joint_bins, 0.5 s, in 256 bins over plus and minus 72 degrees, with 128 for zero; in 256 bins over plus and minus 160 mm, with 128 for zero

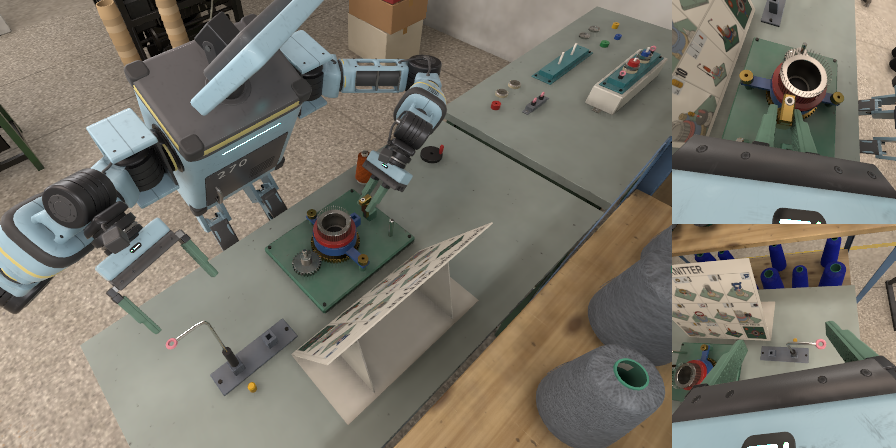R joints 112 68 -40 119 -97 94 34, 499 -336 1177, 68 16 -72, 23 -97 0, 110. L joints 106 60 -72 121 -68 61 -35, 436 134 981, 0 -71 -71, -100 0 0, 20. Torso joints 385. Base. Camera 911 -336 1750, -49 38 -78, 66 75 -4

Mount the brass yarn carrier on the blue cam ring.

128 128 128 128 128 128 128 255 125 127 127 137 120 123 138 27 128 128 128 128
